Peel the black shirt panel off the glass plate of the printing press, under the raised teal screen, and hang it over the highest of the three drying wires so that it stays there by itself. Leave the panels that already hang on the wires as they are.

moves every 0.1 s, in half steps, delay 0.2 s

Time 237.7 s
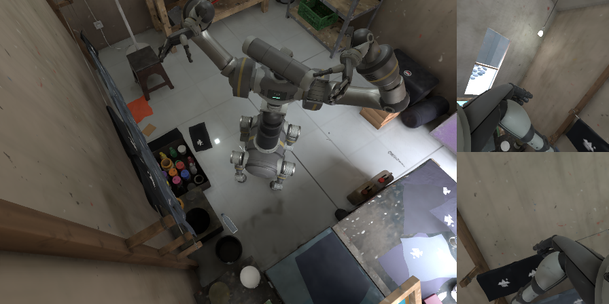C564 R449659415497544410401485495081t513490603i518589604m503590605r489590602l476588586e450698509 L569659382410532469470506595081t513510603i518411604m503411605r489410602l476412586e653704399

hold
E509502
E532508
E564515
E597523
E623529
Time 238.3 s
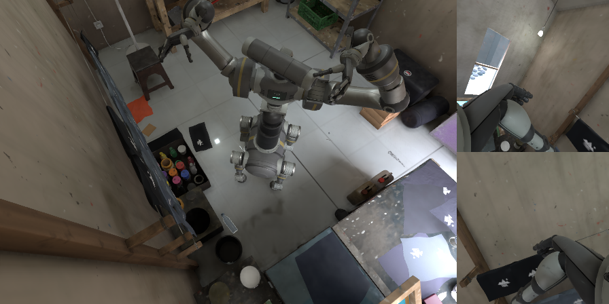C564 R449659415497544410401485495081t513490603i518589604m503590605r489590602l476588586e450698509 L569659382410532469470506595081t513510603i518411604m503411605r489410602l476412586e653704399

E637533
E638533
E625530
E599524
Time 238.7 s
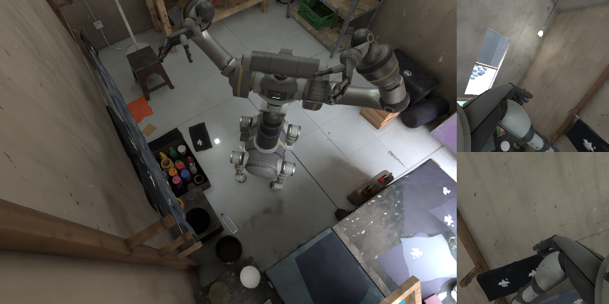C564 R449659415497544410401485495081t513490603i518589604m503590605r489590602l476588586e450698509 L569659382410532469470506595081t513510603i518411604m503411605r489410602l476412586e653704399

E564516
hold
hold
hold
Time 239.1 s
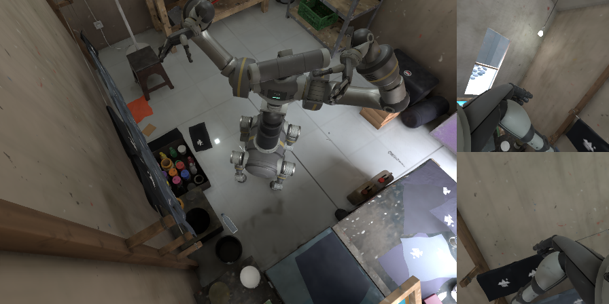C564 R449659415497544410401485495081t513490603i518589604m503590605r489590602l476588586e450698509 L569659382410532469470506595081t513510603i518411604m503411605r489410602l476412586e653704399

hold
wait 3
R499504498 L499504498e496506493
R499514496e499512496 L499514496e487516479
R499526491502500501500e499526491 L497528491502500499500e483528468
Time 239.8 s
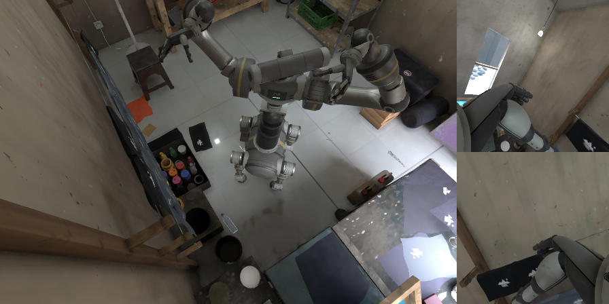C564 R449659415497544410401485495081t513490603i518589604m503590605r489590602l476588586e449699509 L569659382410531469470506595081t513510603i518411604m503411605r489410602l476412586e653704398

R497538489502500499500e496538484 L497538489e478538462
R497546489e493550481 L499544489e477546458
R499552491e489558480 L499552491502500501500e480548456
R497556495502500501500e486562479 L497556495e482548457
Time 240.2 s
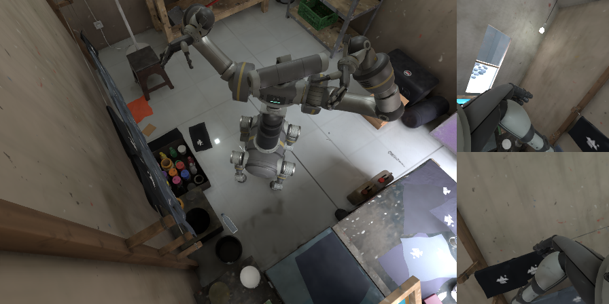C564 R449668413498545411401485495081t513490603i518589604m503590605r489590602l476588586e448707505 L569667380410532470470505595081t513510603i518411604m503411605r489410602l476412586e649712390

R497548497e488558478 L497548497e481542461
R499544496e491554476 L499544498e481538461
R501540496e491552476 L499542498e480534463
R501540498e491552476 L499540498502500499500e481532465
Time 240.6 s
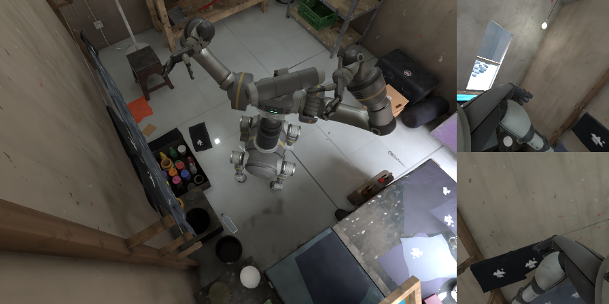C564 R448679411497546411401485495081t513490603i518589604m503590605r489590602l476588586e446720501 L568679379410532470470504595081t513510603i518411604m503411605r489410602l476412586e645722381

R498542499e491552476 L499542498e481532467
R498540499502500499500e491550474 L501540498e483532468
R501536498e494548473 L501536498e482528469
R502538499500500500500e493552475 L500536500e480526469
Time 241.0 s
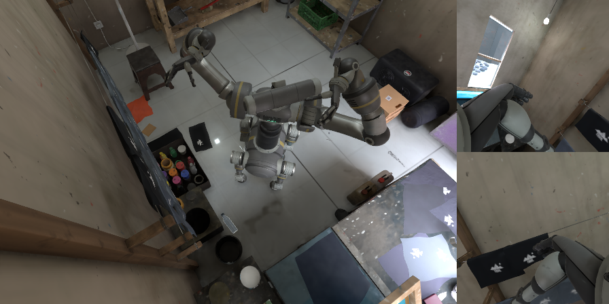C564 R448688411498547412401485495081t513490603i518589604m503590605r489590602l476588586e443731495 L568688378410533470469503595081t513510603i518411604m503411605r489410602l476412586e641729374

R501540502e493554475 L499538502e480528469
R499542504e491556474 L499542502e487530475
R499540502e493552475 L498544493e492532477
R501536502e495548475 L494548473504500499500e492540470
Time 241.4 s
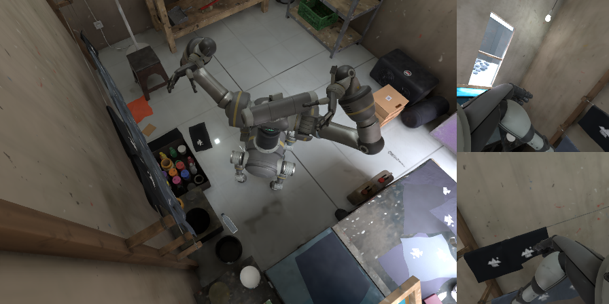C564 R448697411498546411401485495081t513490603i518589604m503590605r489590602l476588586e441743489 L568697378411533470469503595081t513510603i518411604m503411605r489410602l476412586e637736367

R502536507e494550477 L488560444511500497500e491556455
R502536507e496550478 L484566430514500496500e487562448
R502536507498500501500e498550479 L482570423516500496500e485566445
R503532511e500548481 L483564432514500496500e484562449
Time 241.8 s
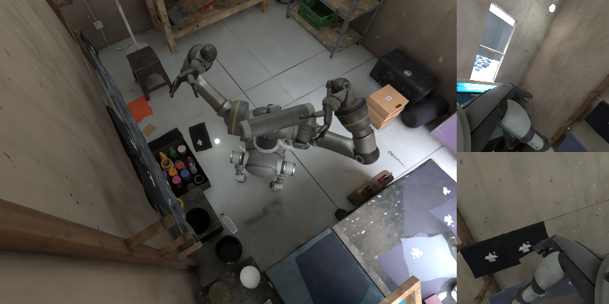C564 R448705412498546411401485495081t513490603i518589604m503590605r489590602l476588586e440754484 L566709367411537472469497595081t513510603i518411604m503411605r489410602l476412586e635747358

R502526513e503542482 L486552450511500497500e484552457
R502516513498500499500e507528492 L492532470e487534473
R505504512 L498512487
L502500501500500500500
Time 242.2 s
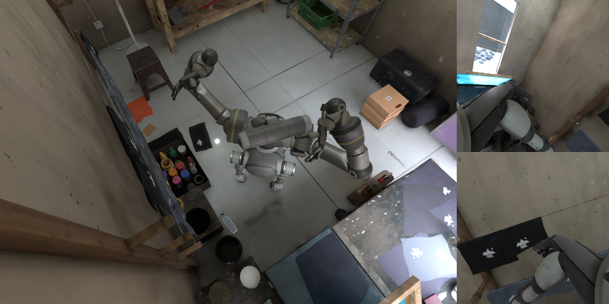C564 R449711414498545411401485495081t513490603i518589604m503590605r489590602l476588586e441763481 L562721356412541476469490595081t513510603i518411604m503411605r489410602l476412586e631758349

L501502502
hold
R497504491500500500500
L501504498
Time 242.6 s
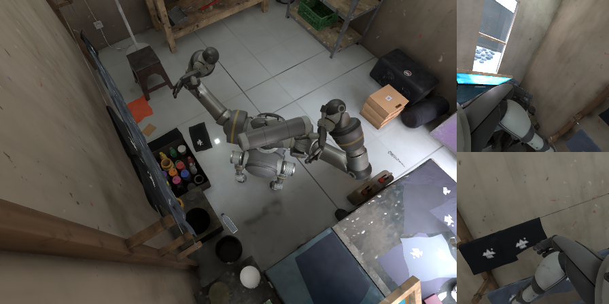C564 R449711415498544410401485495081t513490603i518589604m503590605r489590602l476588586e441763481 L563721356412541476469490595081t513510603i518411604m503411605r489410602l476412586e631758349

L510520495500502494500e518516501
L519544481500504487500e545534510
L530566470499504483500e560554510
L537578467498504480500e558566507
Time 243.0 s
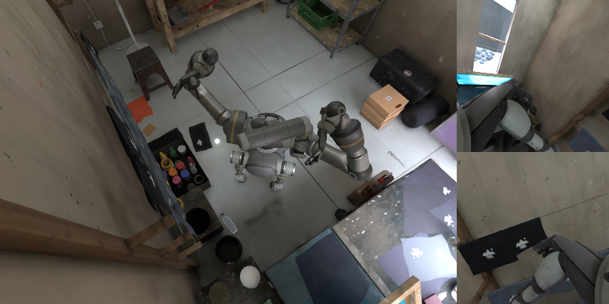C564 R449711415498544410401485495081t513490603i518589604m503590605r489590602l476588586e441764481 L565726354414545477470492595081t513510603i518411604m503411605r489410602l476412586e636762350

L537584467496504478500e558570509
L538588464497504476500
L539588462499506475500
L540588464499506475500
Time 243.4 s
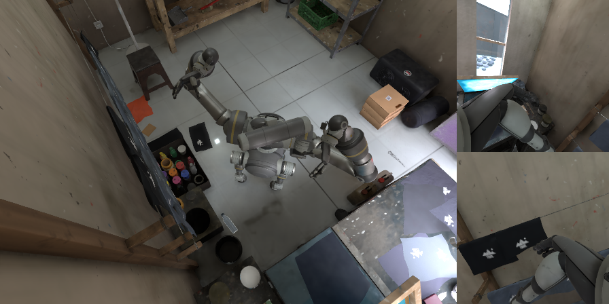C564 R449711415498544410401485495081t513490603i518589604m503590605r489590602l476588586e441763481 L573744347421557478472499596081t513510603i518411604m503411605r489410602l476412586e649777353

L540588466497504476500
L540588466497504476500
L540588464499506477500
L540586464499506477500
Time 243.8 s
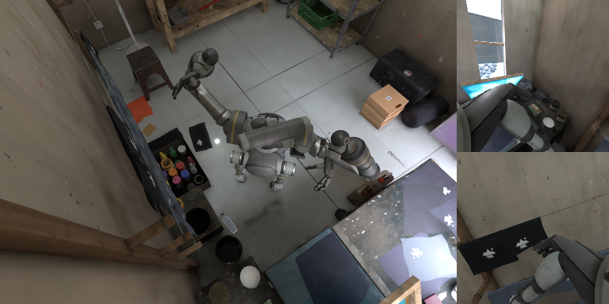C564 R449711415498544410401485495081t513490603i518589604m503590605r489590602l476588586e441763481 L582764339432570480476505597081t513510603i518411604m503411605r489410602l476412586e662792364

L540586466497504476500
L538588466497504476500
L538588466497504476500
L538588464496504478500
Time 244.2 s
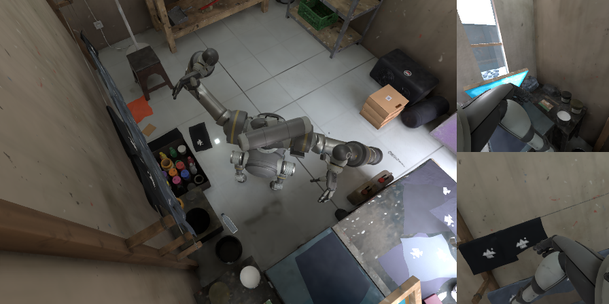C564 R449711415498544410401485495081t513490603i518589604m503590605r489590602l476588586e441763481 L591783331445581481482511598081t513510603i518411604m503411605r489410602l476412586e673794389

L540588464496504478500
R500500500 L540588466497506476500e502490540
L538588466497506476500e500496521
L538588464497504476500
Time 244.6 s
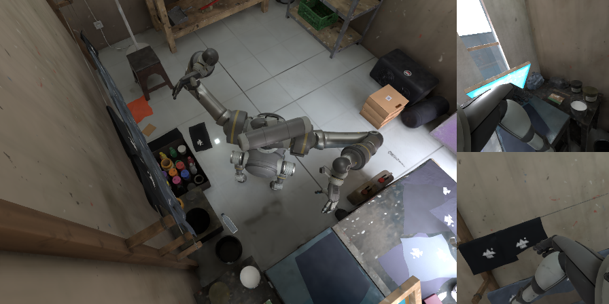C564 R449711415498544410401485495081t513490603i518589604m503590605r489590602l476588586e441763481 L600803323459589480488516598081t513510603i518411604m503411605r489410602l476412586e674790404

L538588464497504476500
L540588466497504476500
L538588466496504478500
L538588466496504478500
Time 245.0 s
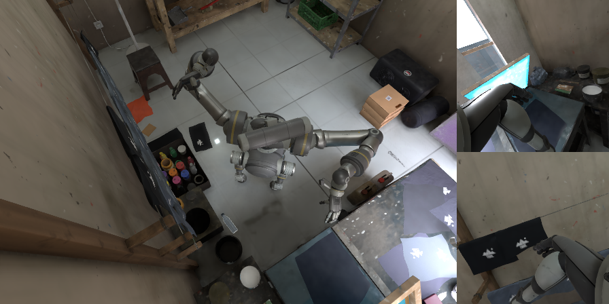C564 R449711415498544410401485495081t513490603i518589604m503590605r489590602l476588586e441764481 L609823316475595479495520598081t513510603i518411604m503411605r489410602l476412586e674789405

L538590466497504476500
L538588466497504476500
L538588466497504476500
L538590466497504476500
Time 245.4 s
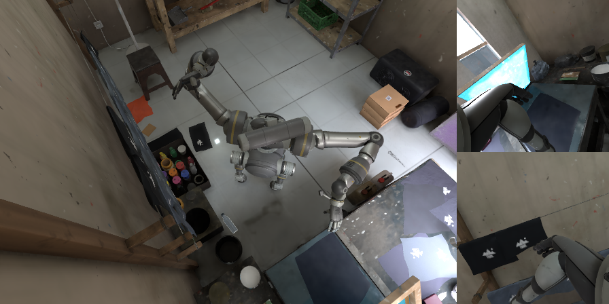C564 R449711415498544410401485495081t513490603i518589604m503590605r489590602l476588586e441764481 L618842308491597478502523597081t513510603i518411604m503411605r489410602l476412586e674791399

L538590466499504477500
L537590467499506477500
L535592469500506479500
L533592468501506482500
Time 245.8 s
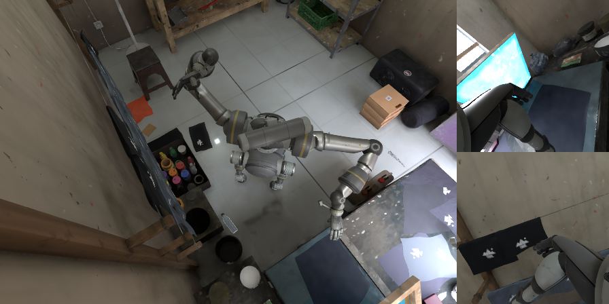C564 R449711415498544410401485495081t513490603i518589604m503590605r489590602l476588586e441764481 L627862300508597476510523597081t513510603i518411604m503410605r489410602l476412586e673797391

L532594470503506482500
L531596474505506483500
L526598477509508486500
L521598479512508489500
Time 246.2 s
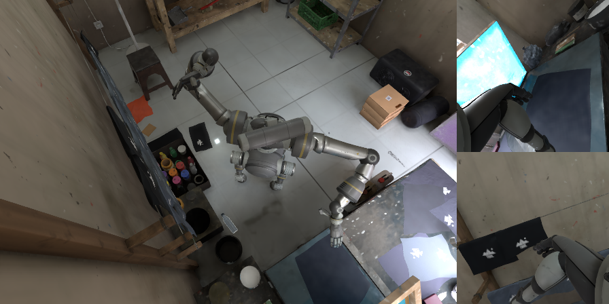C564 R449711415498544410401485495081t513490603i518589604m503590605r489590602l476588586e441764481 L634883294520596478518518597081t513510603i518411604m503411605r489410602l476412586e671806382

L519596481513508491500e477544459
L517590484513506491500
L515570486511506493500
L511556493509504497500
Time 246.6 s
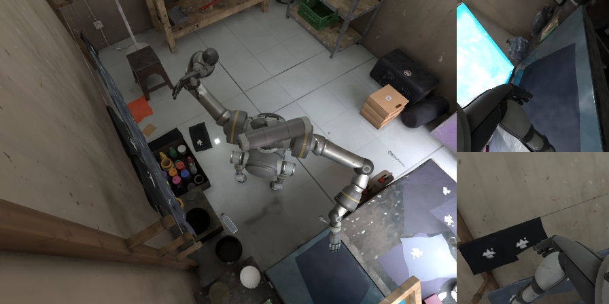C564 R449711415498544410401485495081t513490603i518589604m503590605r489590602l476588586e441763481 L639904290526596486524508597081t513510603i518411604m503410605r489410602l476412586e666816373

L504530495
hold
hold
hold
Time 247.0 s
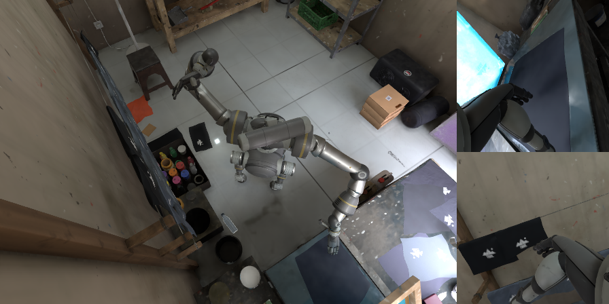C564 R449711415498544410401485495081t513490603i518589604m503590605r489590602l476588586e441763481 L640912289527596489526503596081t513510603i518411604m503411605r489410602l476412586e663821370

L502502499
L510512495
L516524490499500498500
L516530490
L511528493
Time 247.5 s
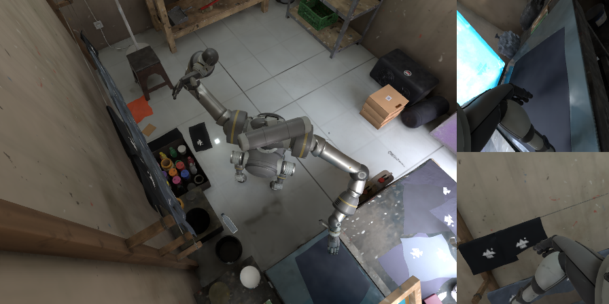C564 R449711415498544410401485495081t513490603i518589604m503590605r489590602l476588586e441763481 L641913288527596489526504596081t513510603i518411604m503411605r489410602l476412586e662822369

L507526498
L506532502
L503526503502500501500t505495502
L505520506t507493503i502502501
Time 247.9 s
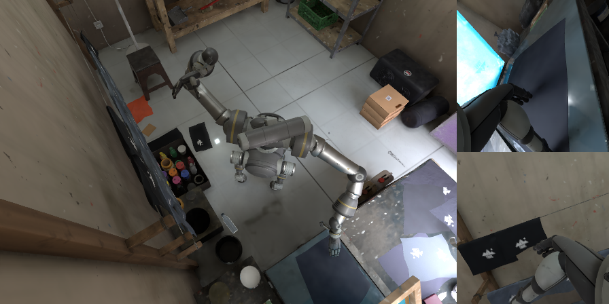C564 R449711416498544410401485495081t513490603i518589604m503590605r489590602l476588586e441763481 L643916286528595488526504596081t508515601i516409604m503411605r489410602l476412586e661825368

L505518504t509492503i503503501
L503516503t509491504i503504502
Lt510490504i503505502
Lt510490504i502506502
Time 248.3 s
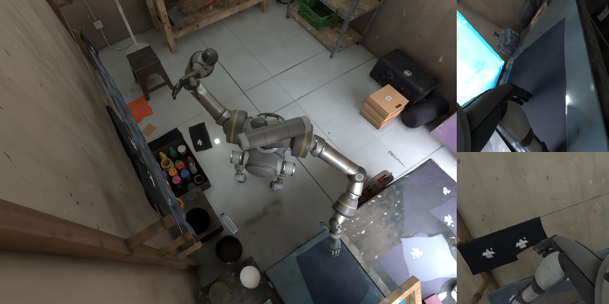C564 R449711416498544410401485495081t513490603i518589604m503590605r489590602l476588586e441763481 L643916286528595489526504596081t508515601i517407603m503410605r489410602l476412586e661824368

Lt511489504i502507503
Lt511488504
Lt507491504i501511503m500502500r500502500l500501501
L499518504t504491503i500508502m500505500r500505500l500503502
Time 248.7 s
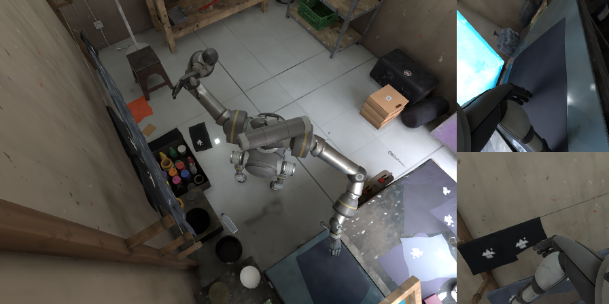C564 R449711416498544410401485495081t513490603i518589604m503590605r489590602l476588586e441763481 L643916286528595489526503597081t510514602i518408603m503410605r489410602l476412586e661824368

L499516504t503492503m500505500r500505500
Lt503491503i500509502m500505500r500505500l500503502
Li501510502m500505500r500505500l500504502
L501514502m500505500r500505500
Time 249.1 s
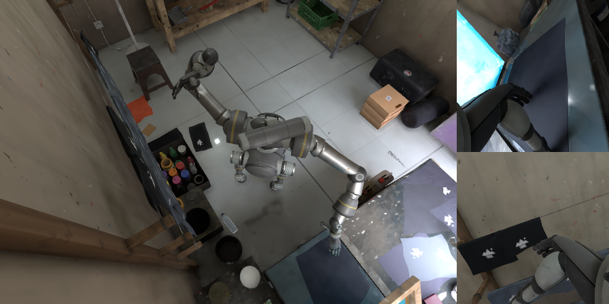C564 R449711416498544410401485495081t513490603i518589604m503590605r489590602l476588586e441763481 L643916286528595489526504597081t508513602i517412604m503416605r490416602l476415588e661824368

Lt504494502i501509501m500505500r500505500l500503501
Lt504492502i501509501m500505500r500505500l500503501
L501516504t504490502m500505500r500505500l500501501
Li501509501m500505500r500505500l500503502
Lt505491501i501509501m500505500r500505500l500506502
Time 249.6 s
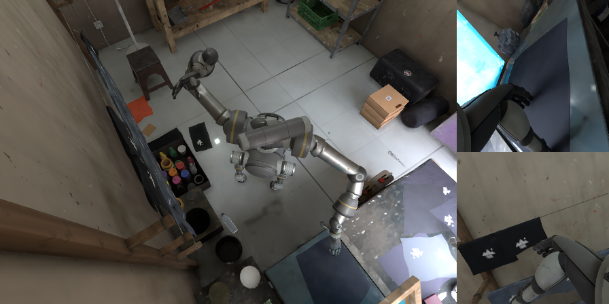C564 R449711416498544410401485495081t513490603i518589604m503590605r489590602l476588586e441763481 L643916286528595488526504596077t508510603i516416604m503423605r490423602l477420590e661824368

Lt505491501i502509501m500505500r500505500l500505502
Li502509501m500505500r500505500l500503501
Lt505492501i501509501m500505500r500505500l500503500
Lt505493501i501509501m500505500r500505500
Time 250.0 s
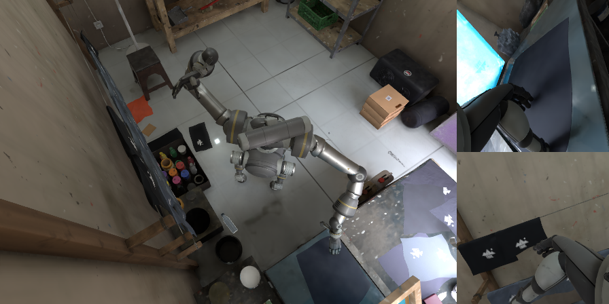C564 R449711416498544410401485495081t513490603i518589604m503590605r489590602l476588586e441763481 L643916286528595489526504597067t507504603i516419604m504429605r490429602l477426592e661824368

Lt505493501i501509501m500505500r500505500l500503499
L501516502m500505500r500505500l500503499
Lt505493501m500505500r500505500l500503500
Lm500505500r500505500l500505500
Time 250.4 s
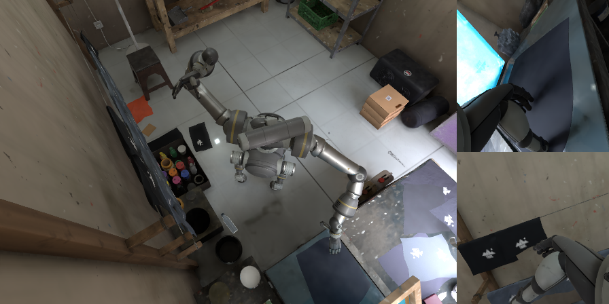C564 R449711416498544410401485495081t513490603i518589604m503590605r489590602l476588586e441763481 L643916286528595489526504597061t507502604i516421604m504435605r490435602l477430592e661824368

Lt505493501m500505500r500505500l500505500
Lm500505500r500505500
Li501503501m500505500r500505500l499505500
Lm500505500r500505500l499505500
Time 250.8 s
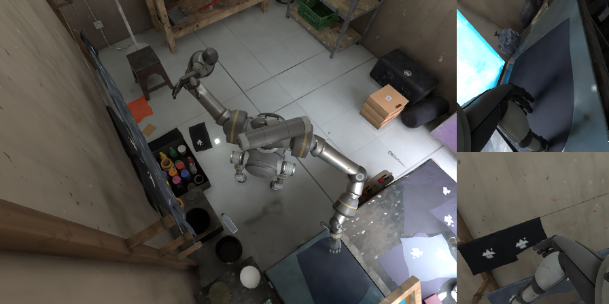C564 R449711416498544410401485495081t513490603i518589604m503590605r489590602l476588586e441763481 L643916286528595489526504596056t507501604i516422605m504441605r490442602l477436592e661824368

Lt505493501m500505500r500505500l500505500
Li501502501m500505500r500505500l500505500
Lm500505500r500505500l500505500
L499516502i501501500m500505500r500505500l500505500
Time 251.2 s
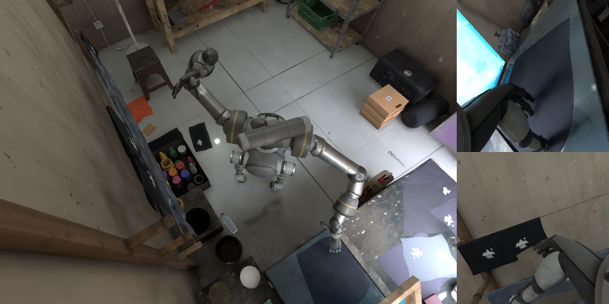C564 R449711416498544410401485495081t513490603i518589604m503590605r489590602l476588586e441763481 L643915286528595488526504596052t508500604i516422605m504448605r490448602l477442592e661824368

Lt505493501i501500500m500505500r500505500l500505500
Lm500505500r500505500l500505500
Lm500505500r500505500l500505500
Lt505498501m500505500r500505500l500505500
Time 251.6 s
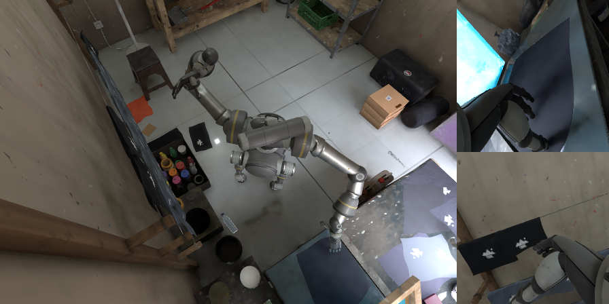C564 R449711416498544410401485495081t513490603i518589604m503590605r489590602l476588586e441763481 L643915286528595489526504596049t508499604i516422605m504454605r490454602l477448592e661824368

Lm500505500r500505500l500505500
Lt505491501i501505501m500502499r499496500l500499500
Lt506473498i501514500m500504496r500486500l500490500
Lt507457492i501522499m501507494l500490500
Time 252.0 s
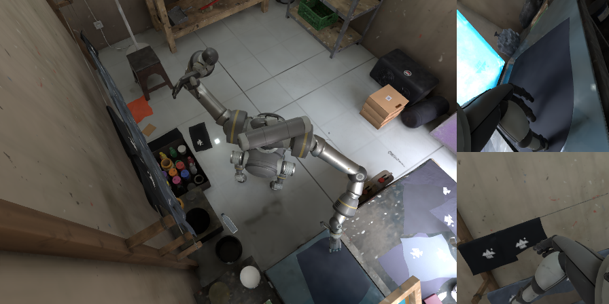C564 R449711416498544410401485495081t513490603i518589604m503590605r489590602l476588586e441763481 L643915286528595489526504596046t508500604i516422605m504460606r490460603l477454592e661824368

Lt508454487i501527497m501510495r501493500l500495500
Lt507467485i501527495m501510497r500503500l500503500
L501518509t503476487i501523494m500511495r500508500l500508500
Lt501487493i500515495r500510500l500510500
